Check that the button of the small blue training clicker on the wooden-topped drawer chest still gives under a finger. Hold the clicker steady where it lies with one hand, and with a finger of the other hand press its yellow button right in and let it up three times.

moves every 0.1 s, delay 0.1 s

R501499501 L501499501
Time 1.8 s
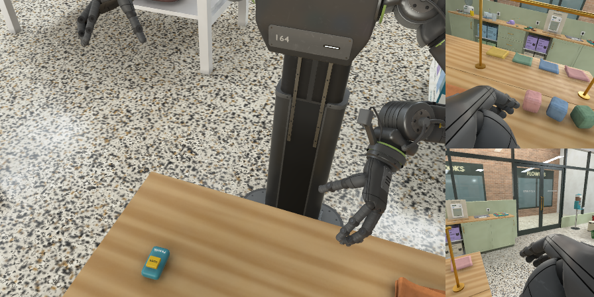C543 R451586417515568428410479461081t513490603i518589604m503590605r489590602l476588586e433577525 L547638360424565493482489598080t513510603i518411604m503411605r489410602l476412586e645629411

Rm500499500
Ri498500500m500484499r500491501l500498501
Ri496500500m500463488r500464495l502480506
Ri496500500m501452468r502446473l505455497
Ri497500500m502463463r502455456l506448474 L501500501
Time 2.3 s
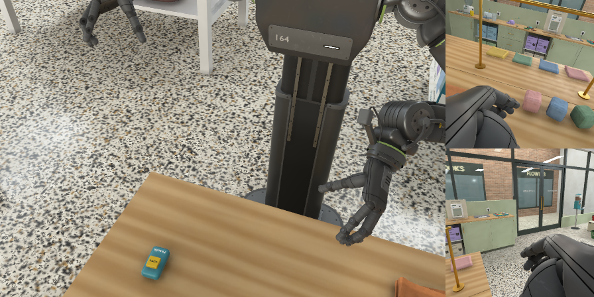C543 R451586417515568428410479461074t513490603i515589604m503563600r489567602l477577590e433577525 L547638360424565494482489598080t513510603i518411604m503411605r489410602l476412586e645629411

Rm502483472l504465460
Rr501496480
Rm500498494l500499486
Rm500500496r500500498l501500498
Rr500501496l500501498 Lt506497501i500497499m500499500
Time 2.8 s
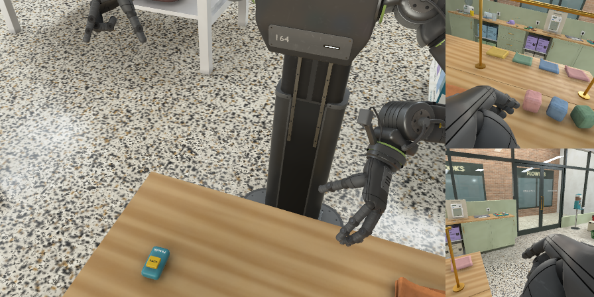C543 R451586417515568428410479461061t513489603i513589604m505536565r492533559l482532552e433577525 L547638360424565494482489598080t513510603i518411604m503411605r489410602l476412586e645629411

Rr500501497 Lt531478501i501492497m500492499r500497499
Rl500501498 Lt549452489i503479488m500481496r499489496l498496498
Rr500500499 Lt544430472i504473481m500470487r497477487l495492494
Lt511424460i504477481m500471483r496474483l492487488
Lt489445468i502486486m500484489l492488488
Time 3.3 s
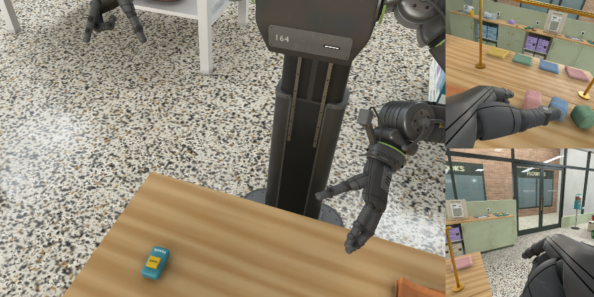C543 R451586417515568428410479461061t513489603i513589604m505537563r492534556l482533550e433577525 L547638360424565494482489598057t566457589i521388591m503386598r488394595l474408583e645629411

Lt483470482i501497497m500492493r499492493l495493493
Li499501501r499497497
Lt495504504i494521516m500515510r500508507l499501501
Lt492518510i492549523m500561514r502541517l501519510
Lt484530510i494568518m501585487r505576501l508552505
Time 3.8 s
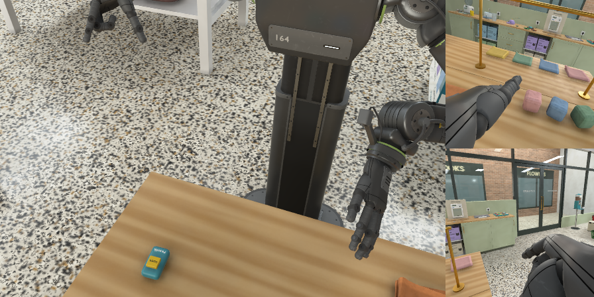C543 R451586417515568428410479461061t513489603i513589604m505537563r492534556l482533550e433577525 L547638360424565494482489598017t549417567i519392594m503382595r485385588l468402577e645629411

Lt475538501i497555507m502570463r506574468l513563481
Lt477531495m502533460r504546455l511546466
Li501515497m501507479l507517469
Li501506498l503502487
Lt495502497m500500498l501500495
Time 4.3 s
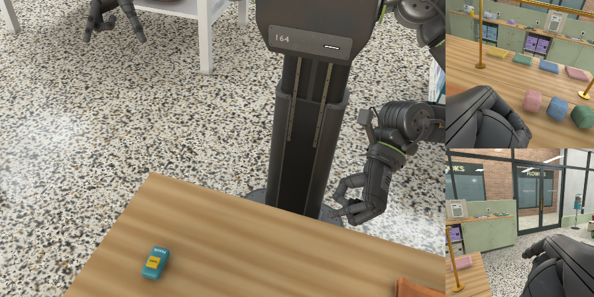C543 R451586417515568428410479461061t513489603i513589604m505537563r492534556l482533550e433577525 L547638360424565494482489598000t521460570i514457606m505464563r492466557l481467554e645629411

R500505498500498500500 L496500501499501500500t497502498i500502499r500500499l500500497
R499513492501496500500 L489502500497502500500
R498526483502492499500 L478505500494503500500
R497538473503488499500 L467509500491505499500i500499500
R496547467503485498500 L459511501489506499500t500499499i500499500
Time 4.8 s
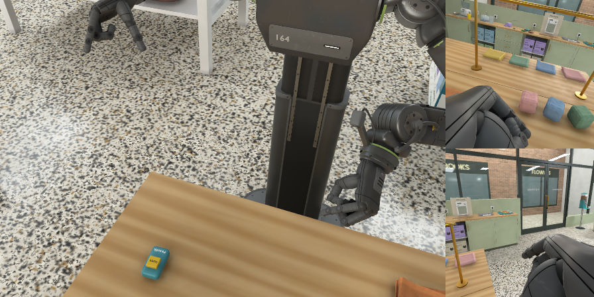C543 R451591414519569430413480456061t513489603i513589604m505537563r492534556l482533550e432579524 L543639360424565493485493599000t518464568i515462604m505463562r492467556l481467550e643631410

R496552464503483498500 L456514502488507499500i500499500
R496554463504483498500 L455514502488507499500i499497501
R498555464504482498500 L456515503488508499500e466515496
R498556464504482498500 L456515503489509498500
R498556464503482498500 L457517503489510498500
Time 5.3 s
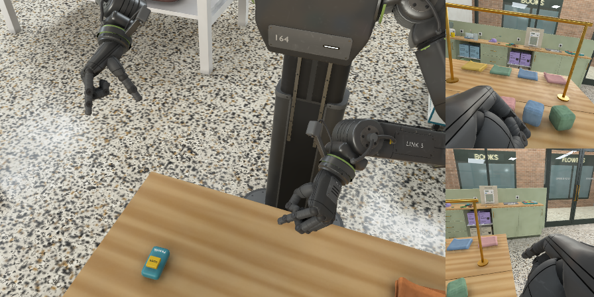C543 R449613399537572441425486435061t513489603i513589604m505537563r492534556l482533550e429598513 L525645360425565490495509599000t518463568i515461604m505463562r492467556l481467550e629639408

R498557465503482498500 L457517503490510498500
R498557465503483498500 L457518504490510498500
R498557467504483498500 L457518504490511498500
R498558468504483499500 L457519504491512498500e468502496
R499558469504482499500 L458519503491513498500i500499500e468499494
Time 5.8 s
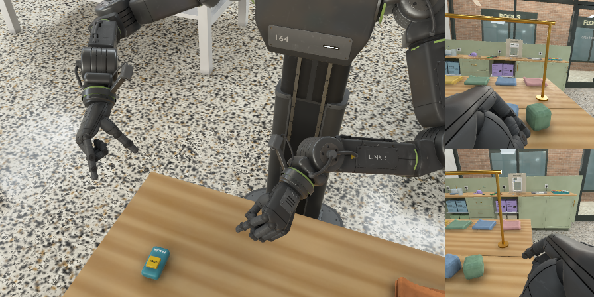C543 R448637385553573456443492418061t513489603i513589604m505537563r492534556l482533550e432615500 L506653362426566492510523597000t518463567i515460604m505463562r492467556l481467550e615643407

R499559470504482499500 L458520503492513498500e468497494
R499558472503483498500 L459519503492513499500e467497495
R499557474503484498500 L461519502492513499500
R500549479502486498500 L467516502493511499500i500499500
R501538485502489499500 L475512502495509499500
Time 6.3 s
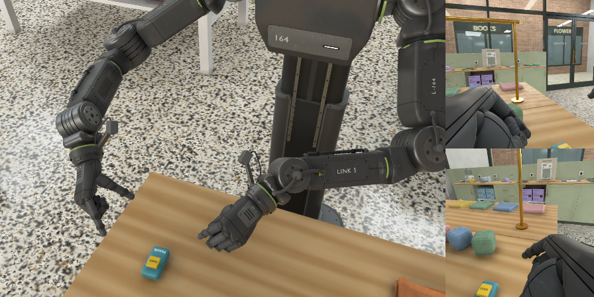C543 R447661374563573475465498406061t513489603i513589604m505537563r492534556l482533550e439627483 L489661363426568497528534590000t518463567i515462604m505463562r492467556l481467550e602643405

R502524491501493500500 L484507501497506499500i500499500
Li500499500
Li499498501
hold
Li500499501
